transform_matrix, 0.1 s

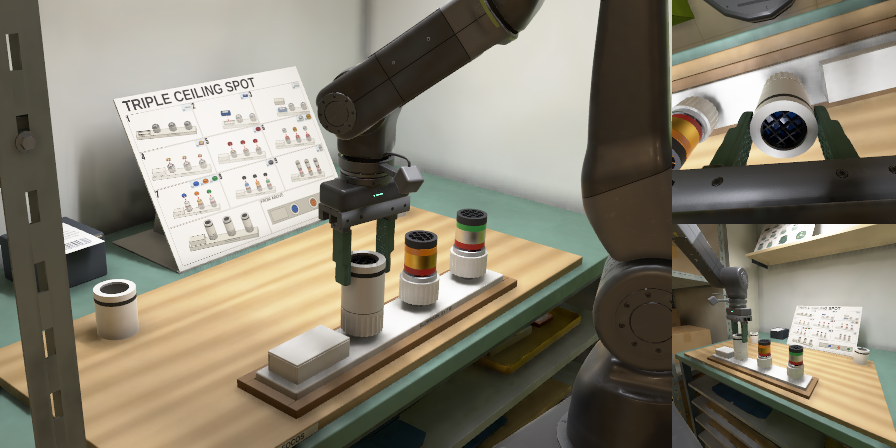R 405 89 133, 0 0 -100, 9 100 0, 55. Base. Camera -293 792 574, 68 -64 -36, -68 -73 1
matrix: -0.996 0.085 -0.002 0.405 0.085 0.996 0.000 0.089 0.002 0.000 -1.000 0.133; gripper: 0.055
base: 0.000 0.000 0.000

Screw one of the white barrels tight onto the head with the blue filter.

matrix: -0.964 0.266 -0.002 0.405 0.266 0.964 0.000 0.089 0.002 -0.001 -1.000 0.133; gripper: 0.049
